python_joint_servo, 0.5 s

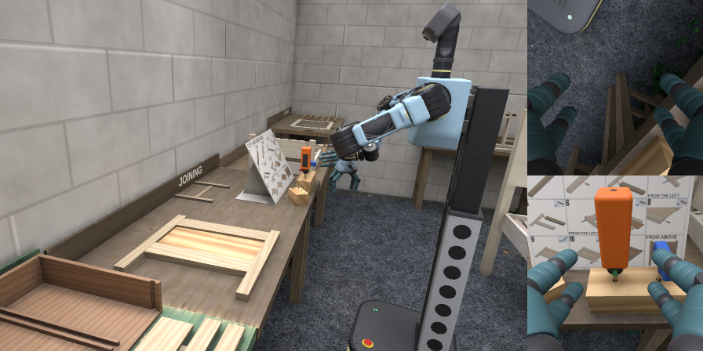R joints 69 51 -125 120 -37 -73 -150, 483 -160 954, 95 15 -28, 15 -99 0, 67, tips 19 -42 131, 19 42 131, -19 42 131, -19 -41 131. L joints 59 14 -94 98 57 -82 -57, 351 -31 873, 2 -3 -100, 81 59 0, 81, tips 19 48 131, 19 -49 131, -19 -48 131, -19 48 132. Torso joints 796. Base. Camera 87 1416 1376, 39 -87 -31, -91 -42 4
right.servo_j([1.198, 0.884, -2.188, 2.095, -0.638, -1.266, -2.610])
right.gripper.move(0.067)
right.move_thumb(0.019, -0.042, 0.131)
right.move_index(0.019, 0.042, 0.131)
right.move_middle(-0.019, 0.042, 0.131)
right.move_ring(-0.019, -0.041, 0.131)
left.servo_j([1.025, 0.244, -1.634, 1.708, 0.994, -1.430, -0.995])
left.gripper.move(0.081)
left.move_thumb(0.019, 0.048, 0.131)
left.move_index(0.019, -0.049, 0.131)
left.move_middle(-0.019, -0.048, 0.131)
left.move_ring(-0.019, 0.048, 0.132)
torso.move(0.796)
base.move(0.000, 0.000, 0.000)

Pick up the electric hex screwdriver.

right.servo_j([1.232, 0.775, -2.119, 1.931, -0.511, -1.190, -2.602])
right.gripper.move(0.059)
right.move_thumb(0.019, -0.039, 0.131)
right.move_index(0.019, 0.039, 0.131)
right.move_middle(-0.019, 0.039, 0.131)
right.move_ring(-0.019, -0.039, 0.131)
left.move_middle(-0.019, -0.048, 0.132)
